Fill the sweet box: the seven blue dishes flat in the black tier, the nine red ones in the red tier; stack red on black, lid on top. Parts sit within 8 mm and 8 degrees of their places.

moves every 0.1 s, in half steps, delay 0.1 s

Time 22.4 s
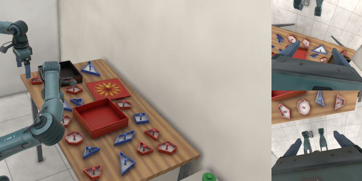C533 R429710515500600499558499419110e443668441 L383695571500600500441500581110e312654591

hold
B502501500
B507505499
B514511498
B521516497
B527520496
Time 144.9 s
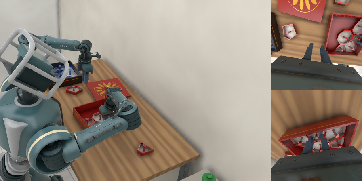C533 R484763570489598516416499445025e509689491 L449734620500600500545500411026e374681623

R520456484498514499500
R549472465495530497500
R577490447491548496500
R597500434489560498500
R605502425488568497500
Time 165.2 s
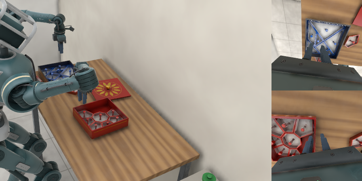C533 R445756606500600500424500565026e462675533 L398735706500600501544501410026e322681710

R454500629500504500500
R455500628500504500500
R455500628502504501500
R454500625502504501500
R460500612500504500500
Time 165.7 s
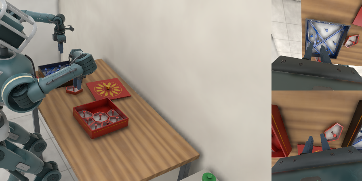C533 R432756641500600500426500567026e456677569 L398734706500600501544500410026e322681710

R472500586500504500500
R483500553
R494506525
R500516507
R502522501e500506504
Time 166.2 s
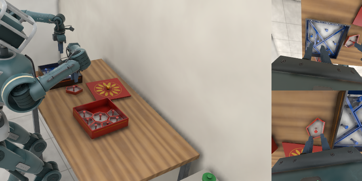C533 R426757657500600499428500569026e447682587 L398734706500600501544500410026e322681710

R503520499e499502502
R501512498
hold
hold
R500500500
R499502497
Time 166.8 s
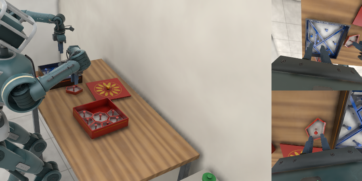C533 R427761657500600500428500569026e447683588 L398734706500600500544500410026e322681710

R497512493
R495522492
R496530495
R498534496
R498528499
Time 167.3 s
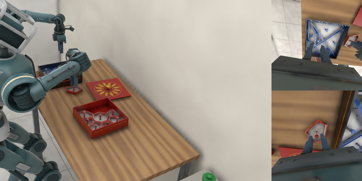C533 R426766655500600499428500569026e448685588 L398734706500600500544500410026e322681710

R500516500
R500508500
hold
R500500500
R500498500502500501474
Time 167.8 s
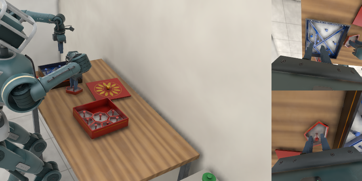C533 R426769655500600500428500569026e448687588 L398734706500600500544500410026e322681710

hold
hold
hold
hold
hold
R504486498500498500500
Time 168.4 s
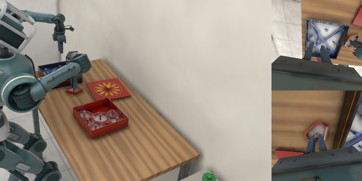C533 R426769655499600500428499569012e448687588 L398734706500600500544500410026e322681710

R510468492500494500500
R530436472500478500500
R555410450500460500500
R579412427500444500500
R593432412499432497500
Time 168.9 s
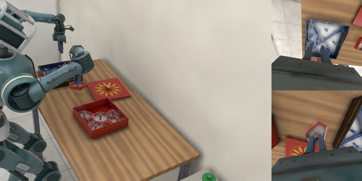C533 R435754647499600501414499551013e453680579 L398734706500600500544500410026e322681710

R600462409499428497500
R601486408498428499500
R601498408500426500500e531518399
R600500409500428500500e520518404
R594500415498432499500e513520416
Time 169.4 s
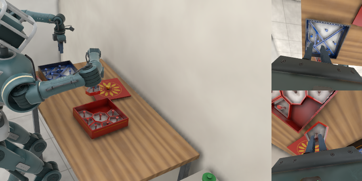C533 R462746623500600501401500486013e464681550 L398734706500600500544500410026e322681710

R580502425498440499500e508520432
R555500450498458499500e503512454
R529500473498478499500
R510508492
R503516499500498500500
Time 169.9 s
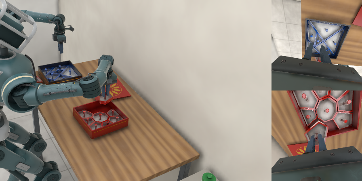C533 R478747608500600500414500449013e466685534 L398735706500600500544500410026e322681710

R500520500
R500518500
R500512500
hold
hold
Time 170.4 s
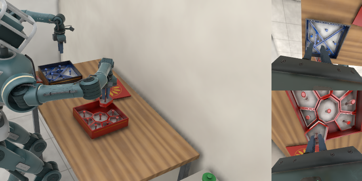C533 R478751608500600500414500449013e466687534 L398734706500600500544500410026e322681710

hold
R499502502
R500510504
R498522506500498500500
R497534505
R499540502
R500542500
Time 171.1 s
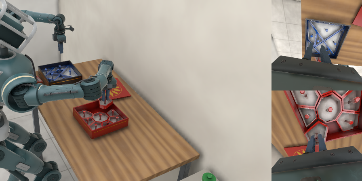C533 R477756609500600500414500448013e467689535 L398734706500600500544500410026e322681710

R500536500
R502528501
R503518499
R504512498
hold
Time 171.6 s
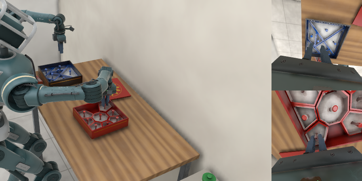C533 R478765609500600500415500448013e468693536 L398734706500600500544500410026e322681710

R503504499
hold
hold
hold
R500500500501500498513
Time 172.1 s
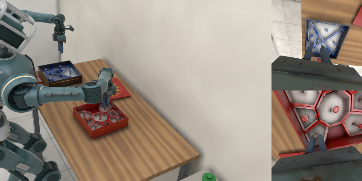C533 R478766609499600500414499448013e468694536 L398734706500600500544500410026e322681710

hold
R500500500
hold
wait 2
R500490500 L497490498
R501472498 L489482491498500503500
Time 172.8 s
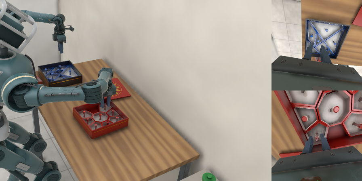C533 R478766609500600500414500448026e468693536 L398734706500600500544500410026e322681710

R505442492e493468489 L468484468495498508500
R513418480 L442492442492496516500
R529404454 L417502422489492524500
R546402427 L403516406486492526500e466516498
R562416406 L401540402485492528500e465524499
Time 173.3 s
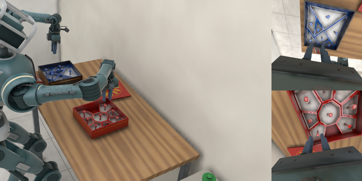C533 R481749604500600500414500448026e466686530 L386732695489599495547501412026e318682709

R567438398 L407562408485492528500e469536504
R561468406 L430580432487494520500e482546505
R553490420 L456586458491496514500e490544508
R537500445 L478584479e500538507
R520500472 L493574493e506530506
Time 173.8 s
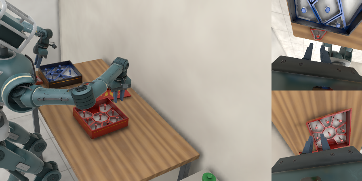C533 R498734579500600501414500448026e461685513 L365749674470594483552501414026e311692710

R506500490 L498552499e504522505
L502526501
R500502500 L502510501
hold
hold
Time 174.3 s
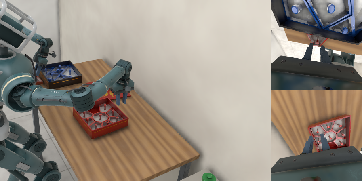C533 R500734575500600500414500448026e461685511 L364761673469593482552501414026e312697711

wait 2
L498500499
L497502498
L495508497
L492518497
L494526498497500501500
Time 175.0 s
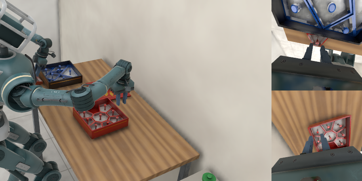C533 R500734576500600500414500448026e461685511 L363762673469594482552501414026e312697711

L498530499e502516501
L500524500500500500500e503512502
L500512500e502508501
L500506500
hold
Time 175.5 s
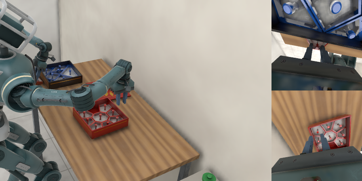C533 R500734576500600500414500448026e461685511 L363768673469593481552500414026e312700712

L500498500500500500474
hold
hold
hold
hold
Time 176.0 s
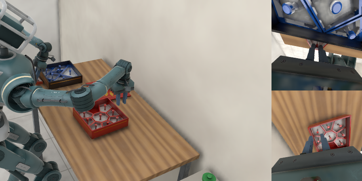C533 R500734576500600500414500448026e461686511 L363768673469593481552500414013e312700712

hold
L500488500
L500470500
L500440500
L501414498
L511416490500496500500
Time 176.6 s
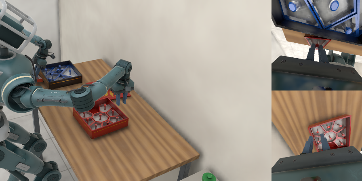C533 R500734576500600500414500448026e461686511 L363761673469593481552500414014e310699711

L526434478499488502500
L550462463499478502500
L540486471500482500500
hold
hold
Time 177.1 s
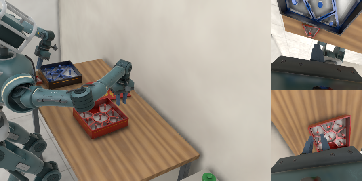C533 R501735576500600500414500448026e461686511 L370747667472593478561500421000e318693712

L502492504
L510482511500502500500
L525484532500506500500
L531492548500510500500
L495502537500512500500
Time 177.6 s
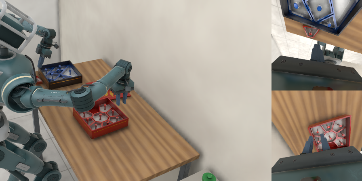C533 R500734576500600500414500448026e461686511 L373744670472593479560500420000e319692712

L451512514500512500526
L437534495500510500500
L448554489500508500500
L470566491
L490562496
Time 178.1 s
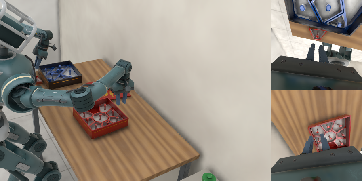C533 R500734576500600500414500448026e461686511 L364751674470593481552500415019e310698711

L500544500
L500524500
L500510500
hold
hold
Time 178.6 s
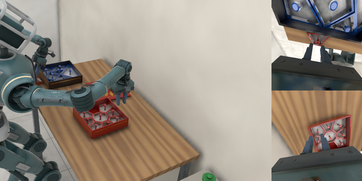C533 R500734576500600500414500448026e461686511 L363761673469593481552500414026e310701711

hold
L498500499
L497508498
L496518495
L498526496
L498528499
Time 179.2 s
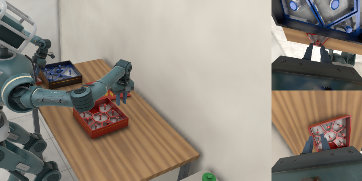C533 R500734576500600500414500448026e461686511 L362763673469593481552500414026e310701711

L500522500502498501500
L500514500e506494502
L500506500500500500500
hold
hold
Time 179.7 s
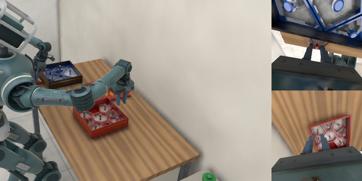C533 R500734576500600500414500448026e461685511 L362768673469593481552500415026e311701711

L500498500500500500474
hold
L500500500
hold
hold
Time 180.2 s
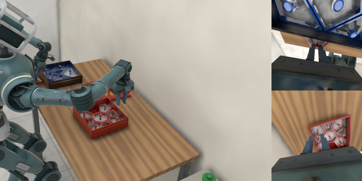C533 R500734576500600500414500448026e461685511 L362767673469593481552500415013e311701711

hold
L500488500
L500470500
L500438500
L501414498
L511418490500496500500
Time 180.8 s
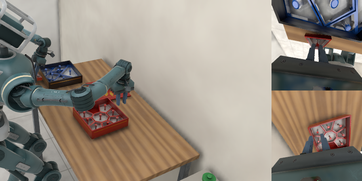C533 R500734576500600500414500448026e461685511 L362758673470593482552500415013e309700711

L527436479500488500500
L558462456499474502500e565458510
L586486436499462502500e596448509
L603498423500454500500e616448500
L611500418500452500500e620456493
